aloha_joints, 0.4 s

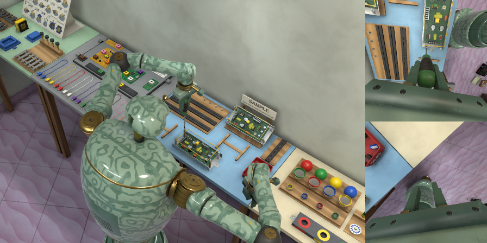R joints 76 93 -73 135 -126 101 -141, 332 -385 121, 1 -1 -100, -47 -88 0, 28. L joints 120 28 -102 95 140 -103 -2, 503 113 228, 0 -1 -100, -99 16 0, 29. Torso joints 278. Base. Camera -557 -688 1602, 53 40 -75, 63 -78 2
[2.092, 0.489, -1.788, 1.664, 2.441, -1.800, -0.037, 0.26, 1.324, 1.621, -1.268, 2.349, -2.199, 1.766, -2.458, 0.26, 0.278, 0.000, 0.000, 0.000]

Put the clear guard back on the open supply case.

[2.250, 0.448, -1.997, 1.684, 2.498, -1.605, 0.797, 0.17, 1.324, 1.620, -1.268, 2.349, -2.199, 1.766, -2.458, 0.26, 0.278, 0.000, 0.000, 0.000]
